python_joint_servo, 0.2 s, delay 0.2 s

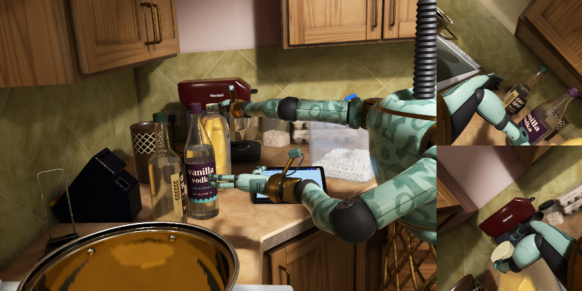R joints 95 24 -76 44 66 3 95, 484 -658 1199, 86 -49 -11, -50 -87 0, 27, tips 12 10 105, 12 62 105, 5 37 54. L joints 69 16 85 104 -27 55 7, 456 -120 1120, 31 -95 0, -95 -31 0, 81, tips 13 31 89, 18 -110 90, 4 -110 91. Torso joints 786. Camera 515 839 1448, -2 -97 -26, -100 4 -7
right.servo_j([1.652, 0.427, -1.320, 0.776, 1.155, 0.059, 1.665])
right.gripper.move(0.027)
right.move_thumb(0.012, 0.010, 0.105)
right.move_index(0.012, 0.062, 0.105)
right.move_middle(0.005, 0.037, 0.054)
left.servo_j([1.202, 0.283, 1.476, 1.816, -0.472, 0.959, 0.123])
left.gripper.move(0.081)
left.move_thumb(0.013, 0.031, 0.089)
left.move_index(0.018, -0.110, 0.090)
left.move_middle(0.004, -0.110, 0.091)
torso.move(0.786)

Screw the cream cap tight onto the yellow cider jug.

right.servo_j([1.333, 0.480, -2.150, 0.567, 1.238, -0.461, 2.543])
right.gripper.move(0.012)
right.move_thumb(0.014, 0.028, 0.102)
right.move_index(0.014, 0.051, 0.103)
right.move_middle(0.005, 0.038, 0.053)
left.servo_j([1.198, 0.283, 1.477, 1.807, -0.477, 0.951, 0.127])
left.move_thumb(0.013, 0.032, 0.089)
left.move_index(0.018, -0.110, 0.089)
left.move_middle(0.004, -0.111, 0.092)
